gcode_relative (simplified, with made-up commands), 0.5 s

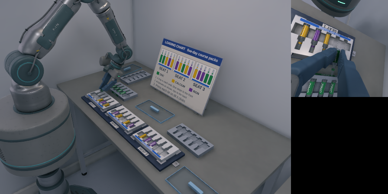R 417 21 70, -46 30 -84, 15 95 26, 9. Base. Camera -257 -972 718, 61 60 -52, 69 -72 -1

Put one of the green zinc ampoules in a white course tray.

G91 G1 X-35.0 Y31.9 Z-8.3 A-0.7 B-0.2 C-0.4 S6.9
